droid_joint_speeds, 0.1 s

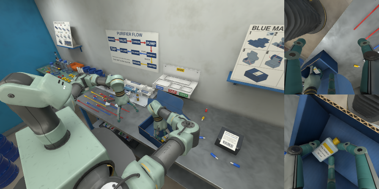R joints 79 5 -101 80 -143 116 128, 498 -40 26, 1 -31 -95, -1 95 -31, 49, tips 0 -43 147, 23 12 145, -24 13 145. L joints 83 54 -80 126 -125 111 116, 398 221 165, 0 -9 -100, 18 98 -9, 142, tips 0 82 146, 71 -41 147, -71 -41 146. Torso joints 394. Base. Camera 58 -346 784, 54 60 -59, 70 -71 -8

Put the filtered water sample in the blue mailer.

[0.00, 0.00, 0.00, 0.00, 0.00, 0.00, 0.00, 0.59, 0.000, -0.021, 0.000, 0.061, 0.033, 0.005, -0.056, 0.033, 0.005, 0.00, 0.00, 0.00, 0.00, 0.00, 0.00, 0.00, 0.00, 0.000, 0.000, 0.000, 0.000, 0.000, 0.000, 0.000, 0.000, 0.000, 0.000, 0.000, 0.000, 0.00]
